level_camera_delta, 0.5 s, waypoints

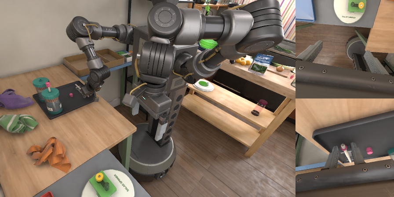R -316 672 852, -41 82 40, -69 0 -72, 33. L 41 357 345, 0 100 0, -61 0 79, 110. Base. Camera 698, 8 61 79, 99 -13 0

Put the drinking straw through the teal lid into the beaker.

R498490500496501500467 L500500500 B500500500
